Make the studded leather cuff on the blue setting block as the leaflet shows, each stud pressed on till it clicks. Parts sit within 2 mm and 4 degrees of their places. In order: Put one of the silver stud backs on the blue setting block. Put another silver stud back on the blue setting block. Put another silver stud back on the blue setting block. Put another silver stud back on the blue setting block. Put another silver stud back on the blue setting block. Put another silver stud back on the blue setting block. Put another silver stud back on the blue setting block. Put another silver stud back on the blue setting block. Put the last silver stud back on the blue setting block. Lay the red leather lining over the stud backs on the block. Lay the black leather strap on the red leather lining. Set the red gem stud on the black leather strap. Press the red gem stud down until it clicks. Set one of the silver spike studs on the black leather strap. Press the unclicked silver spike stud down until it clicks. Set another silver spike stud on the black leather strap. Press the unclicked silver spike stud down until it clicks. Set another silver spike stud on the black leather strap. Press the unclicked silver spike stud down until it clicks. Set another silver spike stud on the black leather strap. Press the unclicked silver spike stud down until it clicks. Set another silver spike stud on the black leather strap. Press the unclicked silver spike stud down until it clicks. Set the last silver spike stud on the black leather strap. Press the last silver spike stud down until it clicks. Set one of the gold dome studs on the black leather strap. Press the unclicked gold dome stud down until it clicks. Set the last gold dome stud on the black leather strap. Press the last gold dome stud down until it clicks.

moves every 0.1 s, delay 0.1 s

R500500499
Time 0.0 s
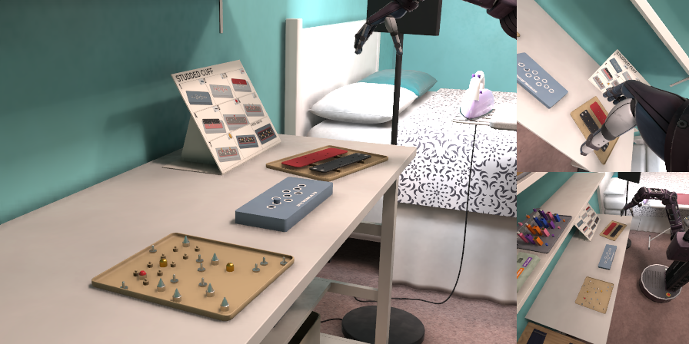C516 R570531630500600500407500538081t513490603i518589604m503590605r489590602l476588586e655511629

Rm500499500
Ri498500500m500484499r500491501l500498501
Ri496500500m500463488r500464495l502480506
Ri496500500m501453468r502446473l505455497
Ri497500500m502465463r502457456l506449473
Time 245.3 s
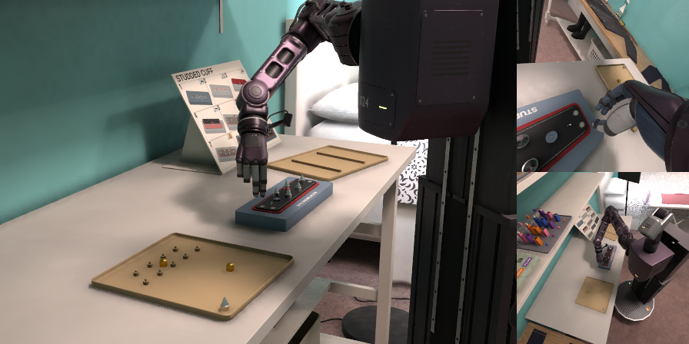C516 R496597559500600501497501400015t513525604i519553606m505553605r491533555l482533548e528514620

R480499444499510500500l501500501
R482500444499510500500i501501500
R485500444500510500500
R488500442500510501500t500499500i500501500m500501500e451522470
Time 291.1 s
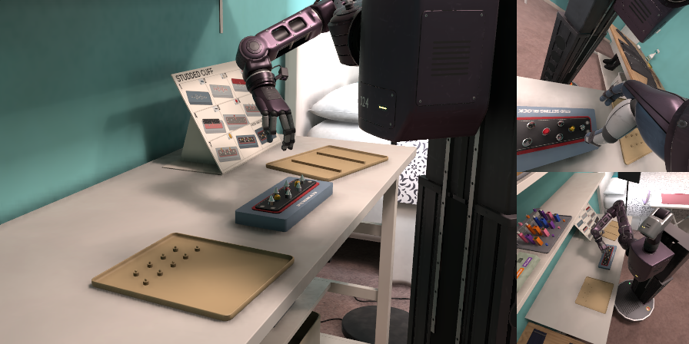C516 R509574577500600500547500412060t512503604i520576606m505576605r492534555l482532550e551504620

hold
hold
hold
hold
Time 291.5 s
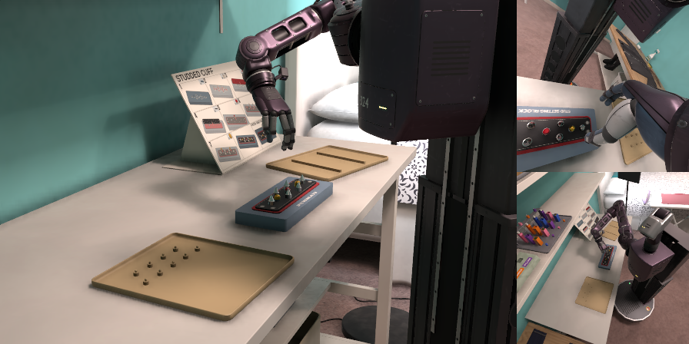C516 R509574577500600500547500412060t512503604i520576606m505576605r492534555l482532550e551504620

done
